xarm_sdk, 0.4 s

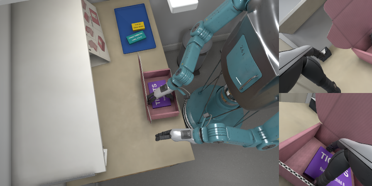R 478 3 20, 0 12 -99, 100 -5 0, 96, tips 15 -16 121, 21 109 123, 4 110 123. L 497 219 143, 34 -6 -94, -93 16 -34, 96, tips 15 12 123, 21 -106 124, 4 -106 125. Base. Camera 641 353 1135, -5 -35 -94, -98 21 -2
right.set_servo_cartesian([477.9, 2.7, 19.8, -179.8, -6.8, 86.8])
right.set_gripper_position(850)
right.move_thumb(15.1, -15.7, 121.2)
right.move_index(21.1, 108.9, 122.6)
right.move_middle(4.1, 110.2, 123.4)
left.set_servo_cartesian([497.3, 219.0, 142.8, -160.1, 0.1, -99.9])
left.set_gripper_position(850)
left.move_thumb(14.7, 12.1, 123.0)
left.move_index(21.4, -105.9, 124.1)
left.move_middle(4.5, -106.5, 125.1)
base.move(0.0, 0.0, 0.0)

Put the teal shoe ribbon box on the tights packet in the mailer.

right.set_servo_cartesian([475.0, 3.2, 84.3, -179.9, -6.9, 86.8])
right.move_thumb(15.2, -15.8, 121.1)
right.move_middle(4.1, 109.5, 123.5)
left.set_servo_cartesian([497.3, 218.7, 142.9, -160.1, 0.1, -99.9])
left.set_gripper_position(846)
left.move_thumb(14.7, 12.2, 123.4)
left.move_index(21.3, -105.9, 124.3)
left.move_middle(4.5, -106.3, 125.5)
base.move(0.1, 0.0, 0.0)
